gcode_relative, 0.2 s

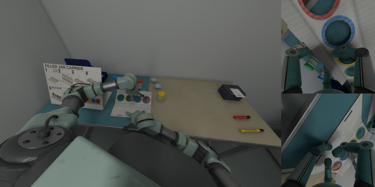R 373 222 10, 38 51 -77, 70 38 61, 13, tips 0 5 143, 16 10 108, -16 9 109. L 544 317 35, 42 15 -89, -84 -31 -45, 34, tips 0 20 126, 21 -17 132, -21 -18 132. Base. Head 26 46. Camera 95 36 582, 62 30 -72, 44 -90 0

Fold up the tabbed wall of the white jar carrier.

T1 G91 G1 X0.0 Y0.0 Z0.0 A0.0 B0.0 C0.0 S32.1
T2 G91 G1 X-5.6 Y-1.8 Z-5.6 A-0.7 B2.2 C0.1 S39.3
T2 M100 (middle) -1.6 -1.1 0.8
